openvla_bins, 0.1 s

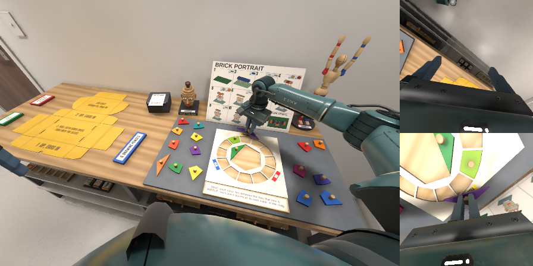R 222 -16 672, 0 71 71, -68 -52 52, 11. L -455 92 321, 0 71 71, -97 17 -17, 110. Base. Camera 534, 0 -71 -71

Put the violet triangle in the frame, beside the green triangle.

126 134 122 128 153 153 1 128 128 128 128 128 128 255 128 128 128
